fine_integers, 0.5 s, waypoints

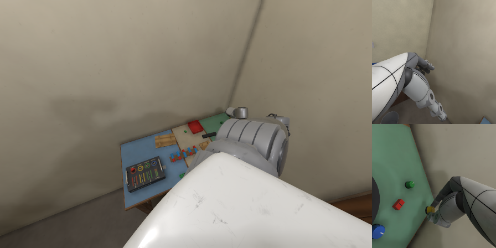R 181 -933 68, -17 -51 -84, 95 -32 0, 5, tips 16 35 133, 17 64 135, 7 48 68, -11 47 60. L 280 415 757, 50 -55 -67, -80 -59 -11, 104, tips 9 10 133, 25 -112 135, 7 -113 135, -11 -113 131. Base. Head -58 47. Camera 94 -69 823, 36 -57 -74, -84 -54 0
18114,-93304,6788,22194,15980,-6529,455,1613,3545,13347,1689,6407,13529,664,4833,6832,-1111,4686,6011,28046,41516,75709,23364,-12424,11084,10370,876,994,13308,2488,-11245,13485,650,-11255,13532,-1133,-11314,13132,0,0,0,-10036,8281

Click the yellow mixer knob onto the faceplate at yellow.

22217,-83783,11259,19898,18107,-5905,0,1789,5519,12680,2090,4405,12729,653,4824,6899,-1110,4717,6012,27861,41642,75712,23354,-12420,11100,10370,877,989,13310,2488,-11248,13484,650,-11252,13532,-1133,-11314,13132,-11,16,6,-10033,8281
